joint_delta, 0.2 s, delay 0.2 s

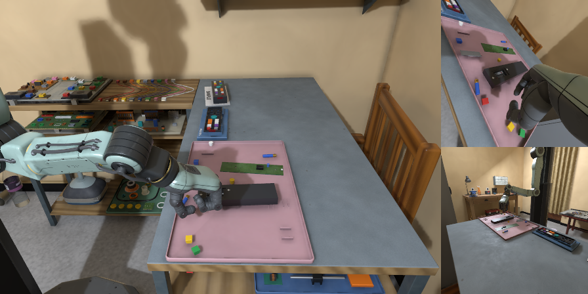R joints 31 -6 110 28 -78 -47, 486 -120 853, 3 1 -100, 96 28 3, 5, tips 22 39 129, 24 74 131, 8 52 89, -13 48 80. Torso joints 725. Camera 433 -659 1359, 17 84 -52, 98 -22 -3

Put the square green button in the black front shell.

R611534435533478403501t500500500i500500500m500500500r500500500
